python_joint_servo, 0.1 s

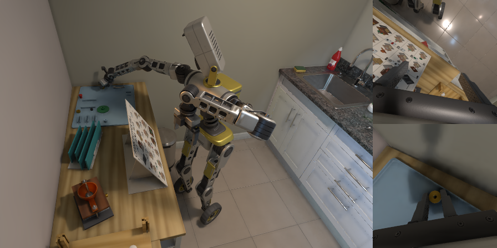R joints 71 76 -120 34 -76 28 41, 315 -842 22, 18 -59 -79, -96 -30 0, 25. L joints 131 45 -100 108 -57 99 -116, 364 173 343, 0 0 -100, 0 100 0, 110. Torso joints 479. Base. Camera 877 708 1047, -52 -54 -66, -77 64 8
right.servo_j([1.237, 1.326, -2.103, 0.588, -1.325, 0.485, 0.722])
right.gripper.move(0.025)
left.servo_j([2.280, 0.784, -1.751, 1.892, -0.997, 1.725, -2.033])
left.gripper.move(0.110)
torso.move(0.479)
base.move(0.000, 0.000, 0.000)

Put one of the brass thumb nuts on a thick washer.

right.servo_j([1.272, 1.342, -2.111, 0.611, -1.362, 0.497, 0.740])
right.gripper.move(0.022)
